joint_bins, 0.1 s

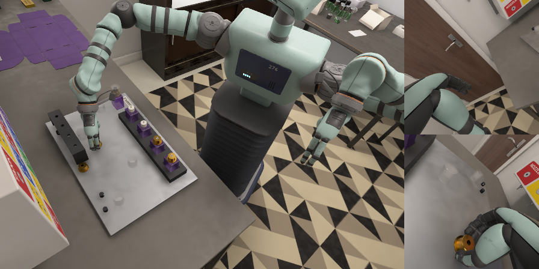R joints 77 84 -86 86 132 -38 -28, 569 -379 29, 0 -1 -100, 78 63 -1, 27, tips 13 19 105, 20 59 105, 6 59 105. L joints 98 92 -45 134 127 -110 104, 414 227 310, 0 0 -100, -100 0 0, 81, tips 13 10 103, 18 -89 104, 3 -90 105. Torso joints 184. Base. Camera 905 119 784, -60 -22 -77, -49 86 14

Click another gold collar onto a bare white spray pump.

128 128 128 128 128 128 128 61 128 129 128 128 127 128 128 127 128 128 128 128 128 128 128 128 255 128 128 128 128 128 128 128 128 128 128 128 128 128
